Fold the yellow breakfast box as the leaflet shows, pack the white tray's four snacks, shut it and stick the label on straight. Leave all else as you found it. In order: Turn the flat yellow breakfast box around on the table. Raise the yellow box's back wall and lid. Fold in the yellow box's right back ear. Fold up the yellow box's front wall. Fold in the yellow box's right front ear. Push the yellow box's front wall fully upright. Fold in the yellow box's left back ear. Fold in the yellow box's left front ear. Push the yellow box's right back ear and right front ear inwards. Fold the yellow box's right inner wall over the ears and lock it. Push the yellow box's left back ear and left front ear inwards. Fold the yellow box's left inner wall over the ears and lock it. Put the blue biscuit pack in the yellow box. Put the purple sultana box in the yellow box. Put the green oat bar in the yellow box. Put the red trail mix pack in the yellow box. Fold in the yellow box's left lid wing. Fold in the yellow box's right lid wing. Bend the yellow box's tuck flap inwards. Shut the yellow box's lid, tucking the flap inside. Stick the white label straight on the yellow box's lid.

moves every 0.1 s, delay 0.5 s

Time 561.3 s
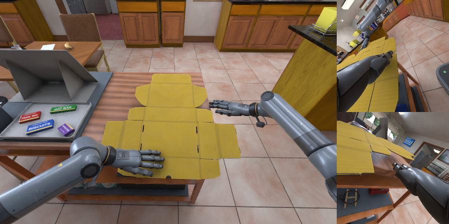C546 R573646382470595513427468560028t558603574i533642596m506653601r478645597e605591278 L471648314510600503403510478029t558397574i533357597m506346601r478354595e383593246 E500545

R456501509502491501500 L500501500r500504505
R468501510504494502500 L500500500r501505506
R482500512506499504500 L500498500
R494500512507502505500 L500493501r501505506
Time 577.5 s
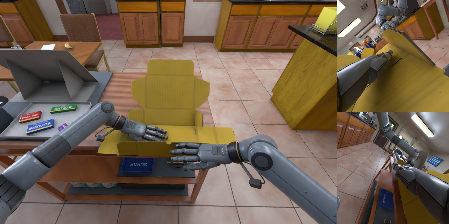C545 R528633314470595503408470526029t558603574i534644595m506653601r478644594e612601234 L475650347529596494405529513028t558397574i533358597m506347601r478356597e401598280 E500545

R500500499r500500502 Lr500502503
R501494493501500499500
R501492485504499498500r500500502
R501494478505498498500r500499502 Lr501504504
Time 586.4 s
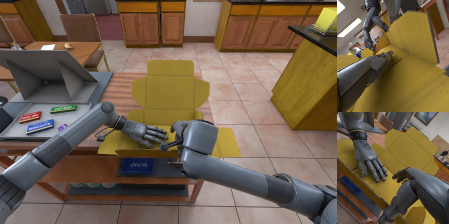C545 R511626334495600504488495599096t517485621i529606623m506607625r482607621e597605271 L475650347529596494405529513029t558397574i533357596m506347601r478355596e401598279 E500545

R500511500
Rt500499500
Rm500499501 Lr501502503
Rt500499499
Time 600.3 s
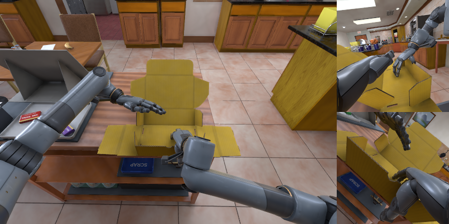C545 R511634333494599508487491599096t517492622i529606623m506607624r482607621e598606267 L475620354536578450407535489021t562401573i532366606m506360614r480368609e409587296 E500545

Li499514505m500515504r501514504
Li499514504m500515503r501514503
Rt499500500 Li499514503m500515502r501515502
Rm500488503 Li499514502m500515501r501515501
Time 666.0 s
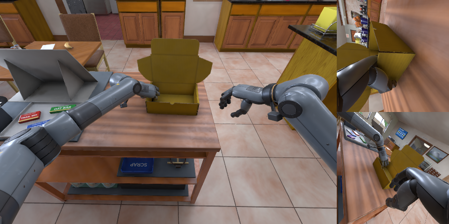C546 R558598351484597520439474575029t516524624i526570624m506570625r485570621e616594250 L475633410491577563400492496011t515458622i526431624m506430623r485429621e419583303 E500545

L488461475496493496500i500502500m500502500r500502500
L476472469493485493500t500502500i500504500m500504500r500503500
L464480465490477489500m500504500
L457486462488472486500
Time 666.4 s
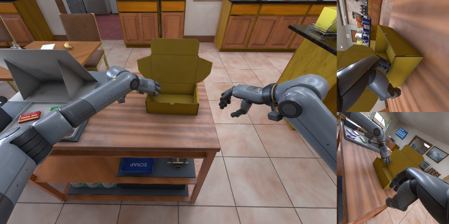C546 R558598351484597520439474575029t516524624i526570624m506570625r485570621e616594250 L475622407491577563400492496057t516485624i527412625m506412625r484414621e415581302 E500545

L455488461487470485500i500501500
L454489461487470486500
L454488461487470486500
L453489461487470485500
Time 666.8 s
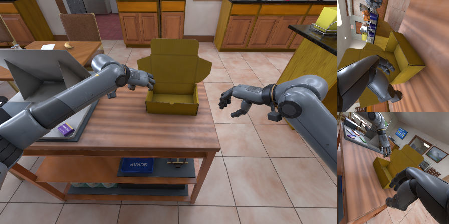C546 R558598351483597520439474575029t516524624i526570624m506570625r485570621e616594250 L466607393487584553403500476061t516491624i527414625m506413625r484414621e398576292 E500545

L455490462487471486500
L463491469489476489500
L473494478492483492500
L486497489495491496500
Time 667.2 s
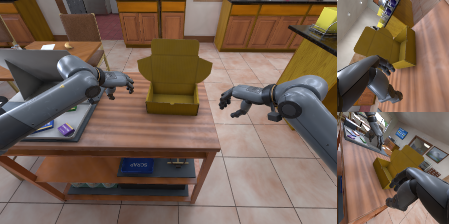C546 R558598351484597520439474575029t516524624i526570624m506570625r485570621e616594250 L447602376487594531424511436060t516492624i527415625m506415625r484414621e384574275 E500545

hold
hold
L500501500
B501500500
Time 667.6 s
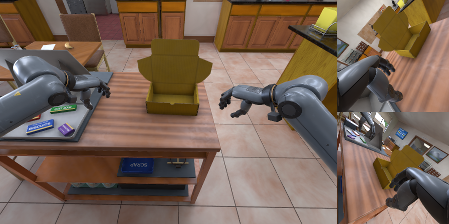C546 R558598351484597520439474575029t516524624i526570624m506570625r485570621e616594250 L431598363495599514453510413060t516492624i527415625m506415625r484414621e376567260 E500545

B508500500
B522500499
B538500499
B549500498
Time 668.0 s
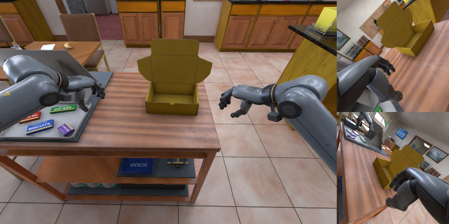C546 R558598351484597520439474575029t516524624i526570624m506570625r485570621e616594250 L430598362496599512455508411060t516492624i527415625m506415625r484414621e375566259 E500545

B555500497
B555500496
B549500497
B537500498
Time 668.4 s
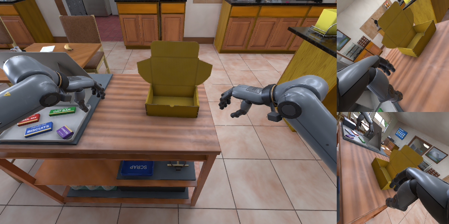C545 R558597351484596521439474575029t516524624i526570624m506570625r485570621e616594252 L430598362496599512455509411060t516492624i527415625m506415625r484414621e375566261 E500545

B522500498
hold
hold
hold
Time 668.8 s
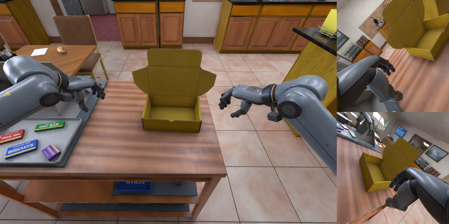C546 R558598351484597520439474575029t516524624i526570624m506570625r485570621e616594246 L430599361496599511455508411060t516492624i527415625m506415625r484414621e375566255 E500545

hold
hold
hold
hold
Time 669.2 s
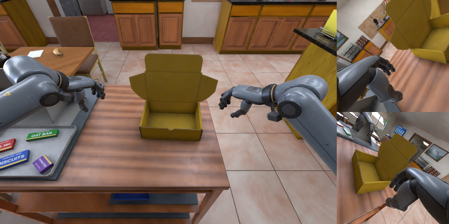C546 R558598351484597520439474575029t516524624i526570624m506570625r485570621e616594250 L430598362496599511455508411060t516492624i527415625m506415625r484414621e375566259 E500545

hold
Le501506500
Le505521503
Le509535504
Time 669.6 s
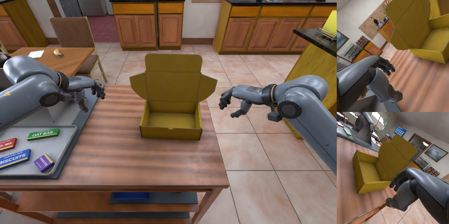C546 R558598351484597520439474575029t516524624i526570624m506570625r485570621e616594249 L430598361496599511455508411060t516492624i527415625m506415625r484414621e375566258 E500545

Le513540505
L499500499e517539507
Le520538507
L500501500e522537509
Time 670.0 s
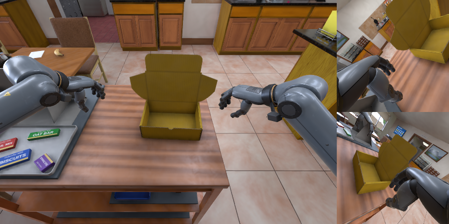C546 R558598351484597520439474575029t516524624i526570624m506570625r485570621e616594250 L430598362496599512455509411060t516492624i527415625m506415625r484414621e376570259 E500545

Le525535510
Le527532511
L500500500e530530511
L500501499e532528511
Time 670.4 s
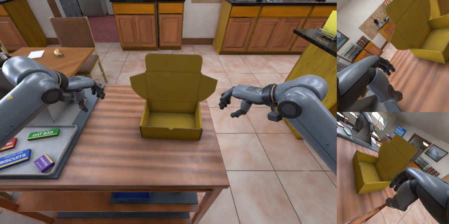C546 R558598351484597520439474575029t516524624i526570624m506570625r485570621e616594250 L430598362496599512455509411060t516492624i527415625m506415625r484414621e383587262 E500545

Le524518509
L501500500
hold
hold
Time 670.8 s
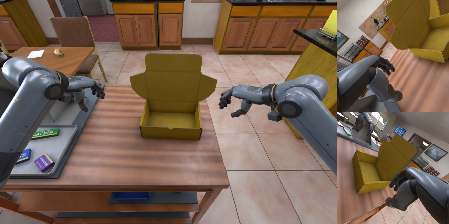C546 R558598351484597520439474575029t516524624i526570624m506570625r485570621e616594250 L430598362496599512455509411060t516492624i527415625m506415625r484414621e391598264 E500545

L488503493499496499500t500502500i500499500m500499500r500499500
L475507486499491499500t500505500i500496500m500495500r500496500
L460511477498486499500
L449514471498482498500
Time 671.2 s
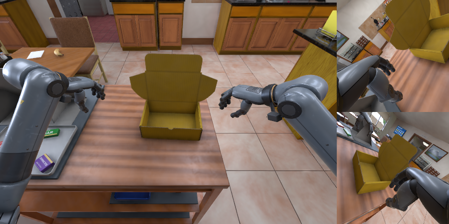C546 R558598351484597520439474575029t516524624i526570624m506570625r485570621e616594250 L430598362496599512455509411060t516492624i527415625m506415625r484414621e401606267 E500545

L444516468498481498500m500499500e500511461
L443517468498480498500i500499500
L444517468497480498500
L444517468497480498500
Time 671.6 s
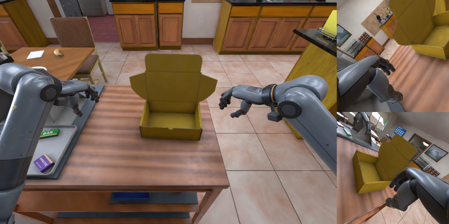C546 R558598351484597520439474575029t516524624i526570624m506570625r485570621e616594250 L423600358495599511463508407065t516494624i527413625m506412625r484412621e400607263 E500545

L443516468497480498500
L443516468498480498500
L444516468498480498500
L447516470497481498500
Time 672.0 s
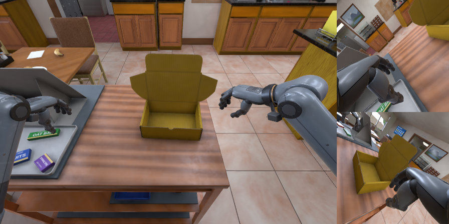C546 R558598351484597520439474575029t516524624i526570624m506570625r485570621e616594250 L399607345496600507491507401069t516496624i527411625m506410625r484411621e399611247 E500545

L457513476498485499500
L468509482499489499500
L484504491499494500500
hold
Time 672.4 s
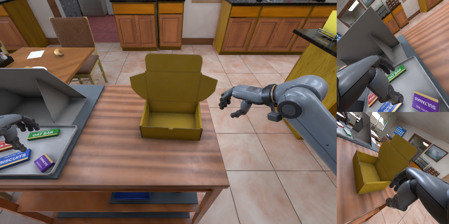C546 R558598351484597520439474575029t516524624i526570624m506570625r485570621e616594250 L372614329499600503525503403070t516496624i527410625m506410625r484411621e401613233 E500545

hold
L501500500
L500501500500500500500r500499500
L501507502
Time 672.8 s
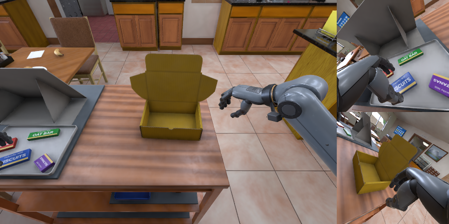C546 R558598351484597520439474575029t516524624i526570624m506570625r485570621e616594250 L358618322501600501540500408070t516496624i527410625m506410625r484411621e401613229 E500545

L502513504
L502520504
L502524504
L501522502
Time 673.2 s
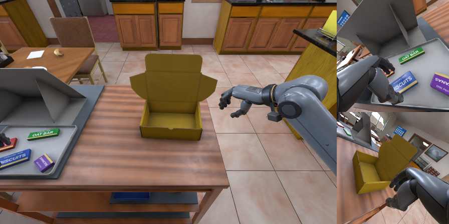C546 R558598351484597520439474575029t516524624i526570624m506570625r485570621e616594250 L358618322500600500541500409070t516496624i527410625m506410625r484411621e401613229 E500545

L500517501
L500511500
L500507500
Lm500499500
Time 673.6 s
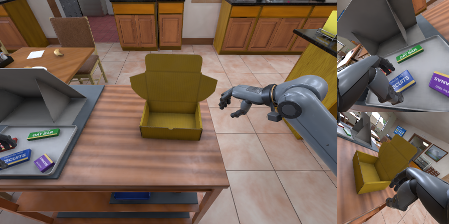C546 R558598351484597520439474575029t516524624i526570624m506570625r485570621e616594250 L358625323500600500541500409070t516496624i527410625m506410625r484410621e403614229 E500545

hold
L500505500
Lt501500500m500499501
Lt501497500i500502500m500503501r500503500
